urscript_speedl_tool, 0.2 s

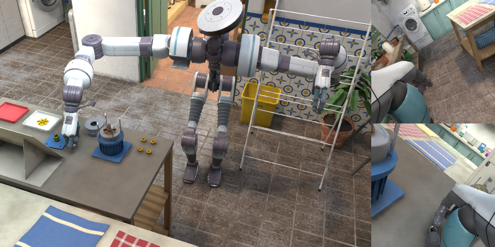R -503 1241 1346, 0 100 0, -15 0 -99, 4, tips 24 40 133, 27 74 136, 9 55 79. L 661 995 1447, 0 100 0, 17 0 98, 119, tips 21 14 152, 30 -130 154, 6 -130 154. Base. Camera 1253, 2 63 78, 100 -4 0

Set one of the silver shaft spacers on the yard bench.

speedl(in_tool([0.000, -0.008, 0.021, 0.00, 0.00, 0.00]), a=5) # right
rq_move(255) # right
set_thumb([0.000, 0.000, 0.000]) # right
set_index([0.000, 0.000, 0.000]) # right
set_middle([0.000, 0.000, 0.000]) # right
speedl(in_tool([0.000, 0.000, 0.000, 0.00, 0.00, 0.00]), a=5) # left
rq_move(0) # left
set_thumb([0.000, 0.000, 0.000]) # left
set_index([0.000, 0.000, 0.000]) # left
set_middle([0.000, 0.000, 0.000]) # left
set_base([0.000, 0.000, 0.00])
